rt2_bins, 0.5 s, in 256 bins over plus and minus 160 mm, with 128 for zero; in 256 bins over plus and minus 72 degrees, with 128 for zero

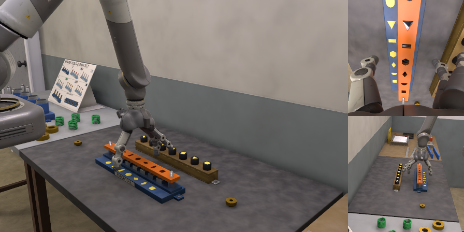R 465 -76 922, 0 -1 -100, 100 -4 0, 144, tips 0 -86 177, 30 124 157, 0 82 178, -30 125 157. Camera -182 -915 1382, 67 69 -29, 71 -70 0

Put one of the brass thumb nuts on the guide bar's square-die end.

0 139 78 172 128 127 143 68 128 136 128 128 128 128 128 115 128 128 128 128
